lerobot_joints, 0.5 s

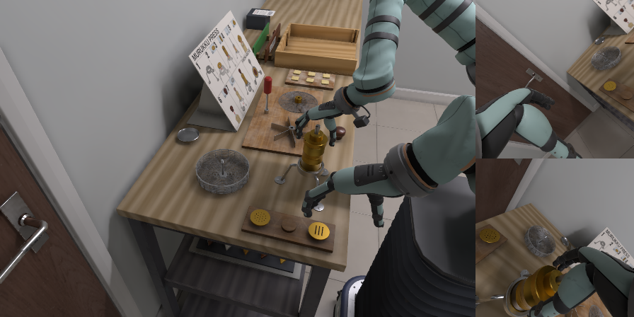R joints 127 50 -110 127 -134 81 -86, 442 -81 182, -1 -1 -100, 99 -15 0, 70, tips 13 -3 104, 18 81 105, 3 80 105. L joints 102 103 -61 139 120 -94 92, 381 260 319, 0 0 -100, -100 0 0, 81, tips 13 10 103, 18 -89 104, 3 -90 105. Torso joints 233. Base. Camera 440 589 709, 22 -70 -68, -96 -28 -2
{"right_j1.pos": 126.9, "right_j2.pos": 50.2, "right_j3.pos": -110.0, "right_j4.pos": 127.5, "right_j5.pos": -134.5, "right_j6.pos": 81.2, "right_j7.pos": -86.1, "right_grip.pos": 87, "right_thumb_x.pos": 12.6, "right_thumb_y.pos": -2.6, "right_thumb_z.pos": 104.3, "right_index_x.pos": 18.1, "right_index_y.pos": 80.6, "right_index_z.pos": 105.3, "right_middle_x.pos": 3.5, "right_middle_y.pos": 80.5, "right_middle_z.pos": 105.5, "left_j1.pos": 101.9, "left_j2.pos": 103.4, "left_j3.pos": -60.7, "left_j4.pos": 139.3, "left_j5.pos": 120.4, "left_j6.pos": -94.1, "left_j7.pos": 92.4, "left_grip.pos": 100, "left_thumb_x.pos": 12.7, "left_thumb_y.pos": 10.3, "left_thumb_z.pos": 103.3, "left_index_x.pos": 17.8, "left_index_y.pos": -89.0, "left_index_z.pos": 104.3, "left_middle_x.pos": 3.4, "left_middle_y.pos": -89.5, "left_middle_z.pos": 105.2, "t1.pos": 233.2, "forward.pos": 0.0, "left.pos": 0.0, "turn_left.pos": 0.0}

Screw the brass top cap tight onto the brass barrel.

{"right_j1.pos": 122.2, "right_j2.pos": 64.9, "right_j3.pos": -111.8, "right_j4.pos": 127.7, "right_j5.pos": -122.5, "right_j6.pos": 41.5, "right_j7.pos": -129.5, "right_grip.pos": 73, "right_thumb_x.pos": 12.6, "right_thumb_y.pos": 3.4, "right_thumb_z.pos": 104.3, "right_index_x.pos": 18.1, "right_index_y.pos": 75.6, "right_index_z.pos": 105.4, "right_middle_x.pos": 3.5, "right_middle_y.pos": 75.5, "right_middle_z.pos": 105.5, "left_j1.pos": 101.8, "left_j2.pos": 103.5, "left_j3.pos": -60.8, "left_j4.pos": 139.3, "left_j5.pos": 120.4, "left_j6.pos": -94.1, "left_j7.pos": 92.3, "left_grip.pos": 100, "left_thumb_x.pos": 12.7, "left_thumb_y.pos": 10.3, "left_thumb_z.pos": 103.3, "left_index_x.pos": 17.8, "left_index_y.pos": -89.0, "left_index_z.pos": 104.3, "left_middle_x.pos": 3.4, "left_middle_y.pos": -89.5, "left_middle_z.pos": 105.2, "t1.pos": 233.2, "forward.pos": -0.1, "left.pos": -0.1, "turn_left.pos": 0.0}
